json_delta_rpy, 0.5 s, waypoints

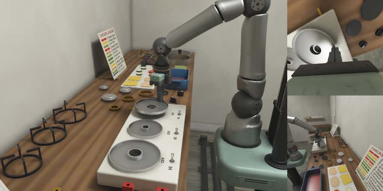R 393 -1 100, 0 0 -100, -34 -94 0, 1. Base. Camera 277 986 518, 17 -91 -38, -98 -19 1

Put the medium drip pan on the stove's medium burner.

{"arm": {"position": {"x": -3.8, "y": -4.9, "z": -12.5}, "rotation": {"roll": 0.0, "pitch": 0.0, "yaw": -0.4}, "grip": 0.00}, "base": {"forward": 0.0, "left": -0.5, "turn_left": 0.0}}
